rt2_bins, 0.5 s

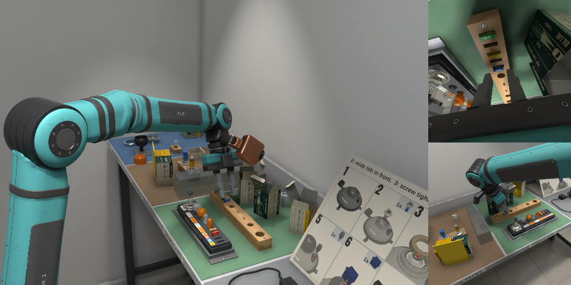R 603 337 59, 8 -41 -91, 98 19 0, 26. Camera 287 -698 636, 24 90 -36, 97 -25 2

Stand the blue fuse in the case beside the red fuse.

0 128 128 118 128 128 128 194
